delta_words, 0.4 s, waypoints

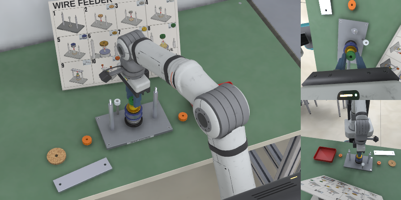R -29 1120 954, 0 100 0, -54 0 84, 28. Camera 2099, 1 76 65, 100 -2 0

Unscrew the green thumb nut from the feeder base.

R left 1 up 2 ccw 57 close 10
